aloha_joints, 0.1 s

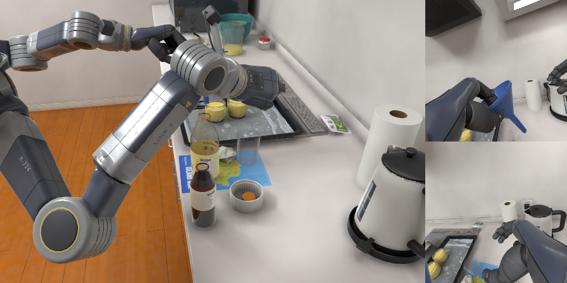R joints 94 68 -48 91 78 -71 48, 468 -531 351, 59 49 -64, 65 -76 0, 60, tips 15 9 125, 24 84 125, 7 84 125, -10 40 66, -22 39 60. L joints -22 78 -63 72 14 -55 77, 493 -338 360, 28 -62 -73, -79 28 -55, 0, tips 16 -39 124, 23 -52 125, 8 -51 125, -10 -43 56, -22 -42 51. Torso joints 634. Camera -144 -864 678, 68 48 -55, 57 -82 -1
[-0.391, 1.357, -1.105, 1.250, 0.253, -0.964, 1.343, 0.00, 0.016, -0.039, 0.124, 0.023, -0.052, 0.125, 0.008, -0.051, 0.125, -0.010, -0.043, 0.056, -0.022, -0.042, 0.051, 1.643, 1.181, -0.833, 1.588, 1.353, -1.247, 0.846, 0.62, 0.015, 0.009, 0.125, 0.024, 0.084, 0.125, 0.007, 0.084, 0.125, -0.010, 0.040, 0.066, -0.022, 0.039, 0.060, 0.634]

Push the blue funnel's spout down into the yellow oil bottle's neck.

[-0.372, 1.394, -1.175, 1.256, 0.277, -0.946, 1.184, 0.00, 0.015, -0.062, 0.114, 0.021, -0.043, 0.121, 0.005, -0.038, 0.117, -0.011, -0.043, 0.055, -0.021, -0.041, 0.052, 1.640, 1.182, -0.833, 1.585, 1.353, -1.247, 0.847, 0.63, 0.015, 0.009, 0.125, 0.024, 0.084, 0.125, 0.007, 0.084, 0.125, -0.010, 0.040, 0.066, -0.021, 0.039, 0.059, 0.634]
